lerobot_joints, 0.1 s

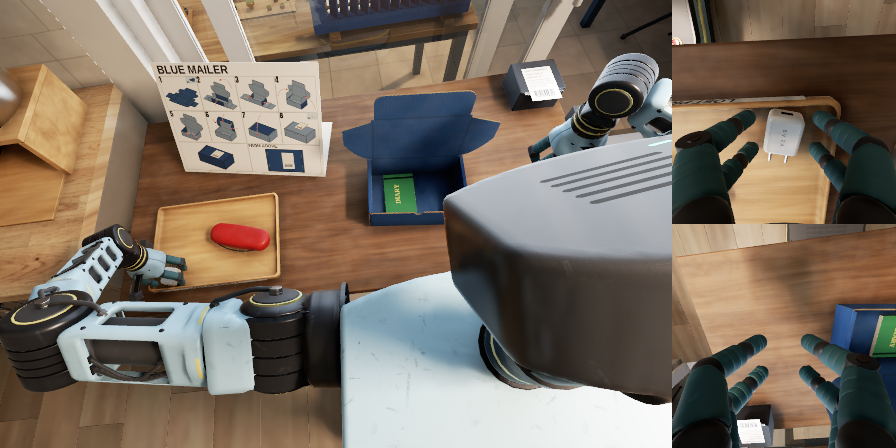R joints 57 62 -55 121 80 -102 -36, 409 -246 210, 0 0 -100, 2 100 0, 32, tips 19 -24 131, 19 24 131, -19 24 131, -19 -25 131. L joints 30 96 -75 77 109 -48 -114, 275 638 27, 0 0 -100, -2 100 0, 55, tips 19 35 131, 19 -35 131, -19 -35 131, -19 35 131. Torso joints 732. Base. Camera 29 130 859, 40 9 -91, -1 -99 -10
{"right_j1.pos": 57.0, "right_j2.pos": 62.3, "right_j3.pos": -54.7, "right_j4.pos": 120.5, "right_j5.pos": 79.9, "right_j6.pos": -101.8, "right_j7.pos": -36.0, "right_grip.pos": 29, "right_thumb_x.pos": 18.5, "right_thumb_y.pos": -24.0, "right_thumb_z.pos": 131.1, "right_index_x.pos": 18.6, "right_index_y.pos": 24.1, "right_index_z.pos": 131.1, "right_middle_x.pos": -18.6, "right_middle_y.pos": 24.0, "right_middle_z.pos": 131.1, "right_ring_x.pos": -18.6, "right_ring_y.pos": -24.7, "right_ring_z.pos": 131.5, "left_j1.pos": 29.6, "left_j2.pos": 95.8, "left_j3.pos": -75.0, "left_j4.pos": 76.7, "left_j5.pos": 109.4, "left_j6.pos": -48.1, "left_j7.pos": -114.3, "left_grip.pos": 49, "left_thumb_x.pos": 18.7, "left_thumb_y.pos": 35.4, "left_thumb_z.pos": 131.0, "left_index_x.pos": 18.6, "left_index_y.pos": -35.3, "left_index_z.pos": 131.0, "left_middle_x.pos": -18.6, "left_middle_y.pos": -34.9, "left_middle_z.pos": 130.8, "left_ring_x.pos": -18.6, "left_ring_y.pos": 35.0, "left_ring_z.pos": 131.1, "t1.pos": 731.6, "forward.pos": 0.0, "left.pos": 0.0, "turn_left.pos": 0.0}

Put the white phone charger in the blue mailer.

{"right_j1.pos": 57.0, "right_j2.pos": 62.3, "right_j3.pos": -54.7, "right_j4.pos": 120.5, "right_j5.pos": 79.9, "right_j6.pos": -101.8, "right_j7.pos": -36.0, "right_grip.pos": 28, "right_thumb_x.pos": 18.5, "right_thumb_y.pos": -23.9, "right_thumb_z.pos": 131.2, "right_index_x.pos": 18.6, "right_index_y.pos": 24.3, "right_index_z.pos": 131.2, "right_middle_x.pos": -18.6, "right_middle_y.pos": 24.0, "right_middle_z.pos": 131.2, "right_ring_x.pos": -18.6, "right_ring_y.pos": -24.6, "right_ring_z.pos": 131.5, "left_j1.pos": 29.6, "left_j2.pos": 95.9, "left_j3.pos": -75.0, "left_j4.pos": 76.8, "left_j5.pos": 109.3, "left_j6.pos": -48.0, "left_j7.pos": -114.2, "left_grip.pos": 44, "left_thumb_x.pos": 18.7, "left_thumb_y.pos": 30.4, "left_thumb_z.pos": 131.0, "left_index_x.pos": 18.6, "left_index_y.pos": -30.3, "left_index_z.pos": 131.0, "left_middle_x.pos": -18.6, "left_middle_y.pos": -30.0, "left_middle_z.pos": 130.8, "left_ring_x.pos": -18.6, "left_ring_y.pos": 30.0, "left_ring_z.pos": 131.1, "t1.pos": 731.7, "forward.pos": -0.1, "left.pos": -0.1, "turn_left.pos": 0.0}
